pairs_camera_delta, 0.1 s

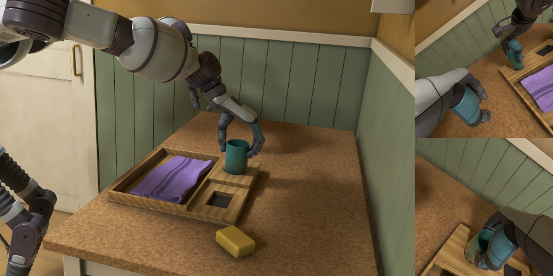R 90 30 1162, -5 94 34, 96 15 -25, 59, tips 21 17 153, 30 97 155, 6 96 154. L -12 -115 1370, -6 94 33, -96 -15 25, 27, tips 21 -34 153, 30 -81 154, 6 -82 154. Base. Camera 1362, 6 -94 -33

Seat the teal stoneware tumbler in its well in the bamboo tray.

R: position x=+0 y=+5 z=+2 grip=-15 thumb thumb_x=+2 thumb_y=+22 thumb_z=-3 index index_x=-1 index_y=-15 index_z=-2 middle middle_x=+0 middle_y=-7 middle_z=-1 | L: position x=+0 y=+0 z=+0 grip=+1 thumb thumb_x=+0 thumb_y=+0 thumb_z=+0 index index_x=+0 index_y=-1 index_z=+0 | base forward=+0 left=+0 turn_left=+0.0
